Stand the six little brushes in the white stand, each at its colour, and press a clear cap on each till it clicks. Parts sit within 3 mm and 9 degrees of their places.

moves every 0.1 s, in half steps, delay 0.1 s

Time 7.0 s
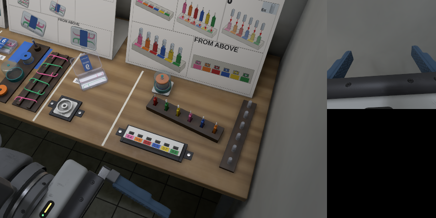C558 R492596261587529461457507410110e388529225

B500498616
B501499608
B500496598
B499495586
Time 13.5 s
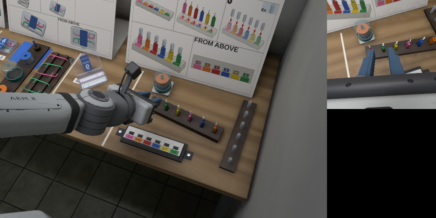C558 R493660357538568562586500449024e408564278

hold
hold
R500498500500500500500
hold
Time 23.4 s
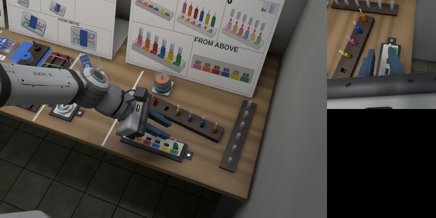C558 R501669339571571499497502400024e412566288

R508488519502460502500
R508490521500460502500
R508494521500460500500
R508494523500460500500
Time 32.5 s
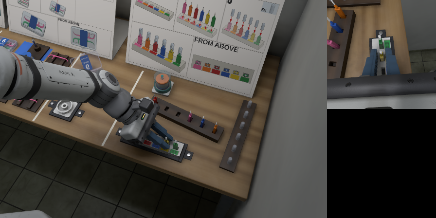C558 R500681334564572474463500407014e420571299

R467452515502494498500
R483456515502490500500
R503464516504478500500
R515472515506468500500
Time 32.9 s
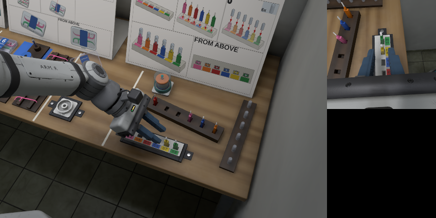C558 R496672337566572481471501404024e414567293

R523478510506462498500
R527482510506460498500
R529486512504460500500
R529490510502460500500
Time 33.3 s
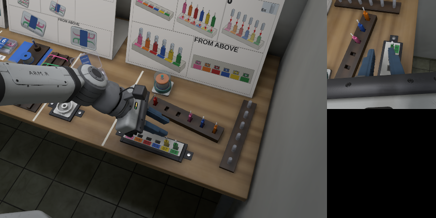C558 R500668339570572500494505400024e411565287

R531492510500460498500
R529494510500460498500
R527496510500460498500
R527498510500460498500
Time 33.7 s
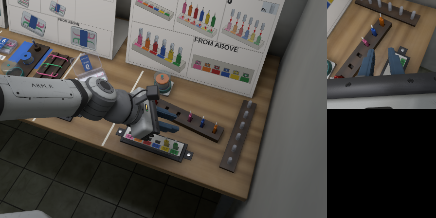C558 R507667341567571521525505403024e412565283

R527500510498460498500
R529500510498462500500
R527500510498462498500
R527502508498460498500
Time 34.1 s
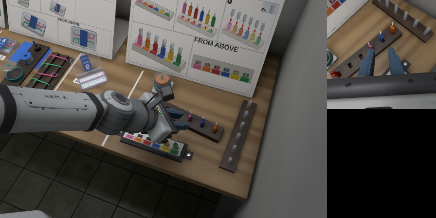C558 R512667343560571536548504412024e417566283

R527502508498460498500
R527504508498460498500
R525506508496460498500
R525508508496462498500
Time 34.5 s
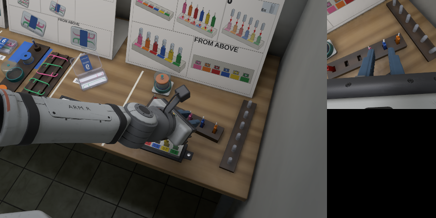C558 R517668345549571550570502429024e424568283

R525508506498462498500
R523508506498464498500
R516506503498478500500
R506504502500492500500
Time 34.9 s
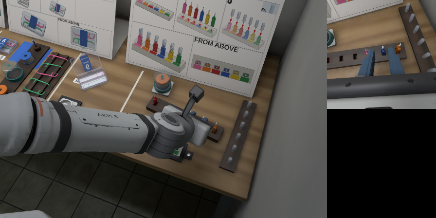C558 R522670346535572560586500450024e432571284

hold
hold
R500500500500500500500
R502506504
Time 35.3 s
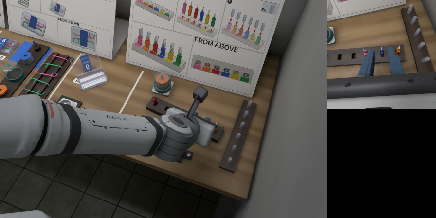C558 R522670346535572560587500450024e433571284

R505520510
R509536515
R510546519
R509544517
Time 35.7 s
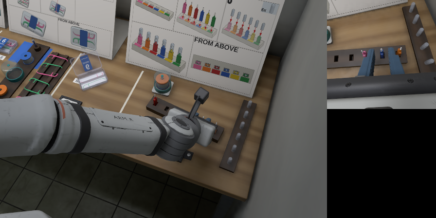C558 R523676349534572560587500450024e437574286

R509534513
R507520509
R502510504
hold
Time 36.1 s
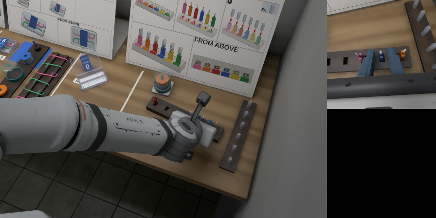C558 R525681351535572560587500450024e441576288

hold
R500498500500502500476
hold
R500498500500500500500
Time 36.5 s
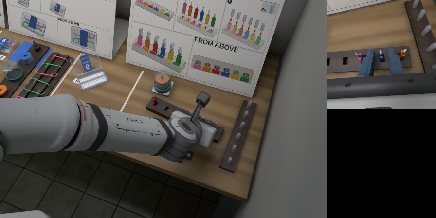C558 R525681351535572560586500450015e441576288

hold
R500500500
hold
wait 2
R500484500
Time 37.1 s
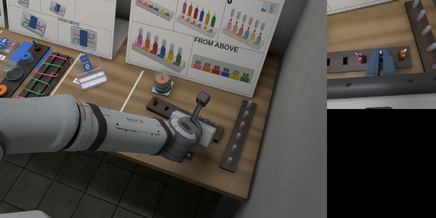C558 R525681351535572560587500450005e441576288

R500468500
R500448500500504500500
R500442500502510500500
R496442498504522498500
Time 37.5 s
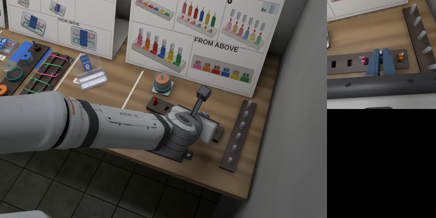C558 R525672351537572559585500447005e436573287

R490452497506532496500
R478464496506538498500
R467476495506540502500
R461488493504540504500
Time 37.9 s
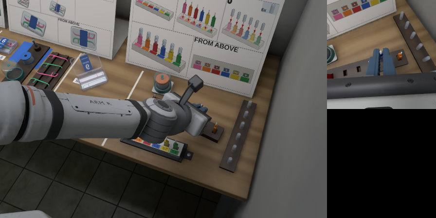C558 R521665350551569551570502428005e425568285

R457496491504540504500
R457500493504540504500
R455502492504540504500
R455504492504540504500
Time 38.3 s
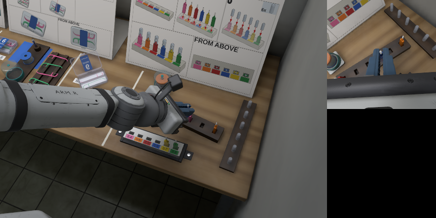C558 R511664348563569535544506410005e416566284

R455502490504540504500
R453502490502540504500
R453502492502540504500
R453508490500540504500
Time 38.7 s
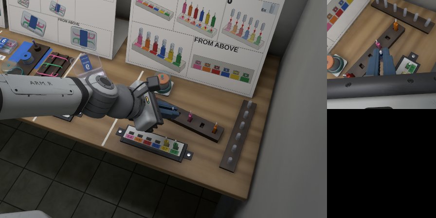C558 R501664346569570518517509402005e410565284

R455510488500540504500
R455514486498540504500
R455518486496540504500
R457524485494540502500
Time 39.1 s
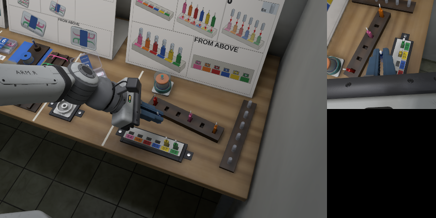C558 R493667344570572500492508401005e409565287

R461530483492538503500
R464532481490536503500
R468530482490532503500
R481518489492522503500
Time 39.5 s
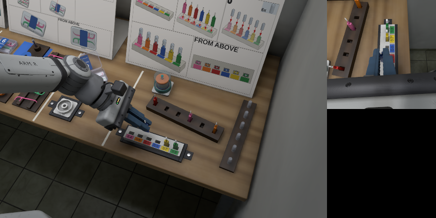C558 R485673340565572477466501406005e411567295

hold
R500500498
hold
hold
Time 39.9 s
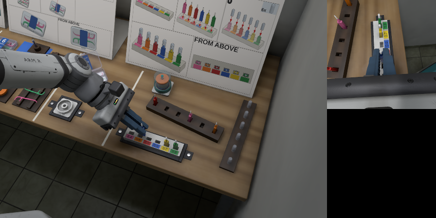C558 R485674339565572474464500407005e411568296

R521502492
R543504483
R551508480
R541508483
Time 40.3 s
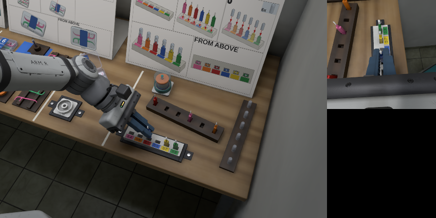C558 R491675337564572474464499407005e414568296

R523512490
R510514497
R500516500
R498518500
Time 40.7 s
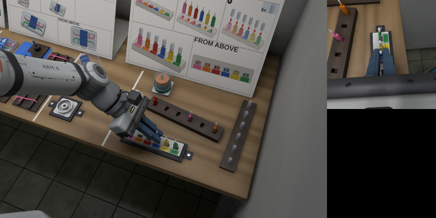C558 R494677336565572474464500407005e416569298

R500520500
R500520500
R500516500
R500510500
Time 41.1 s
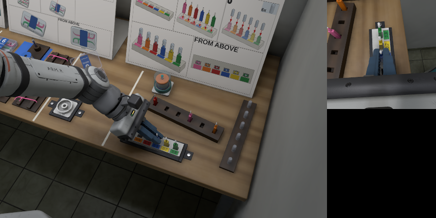C558 R494681336565572475464500407005e418570300

R500506500
hold
hold
R500504500502500502510
R500502500502500502509
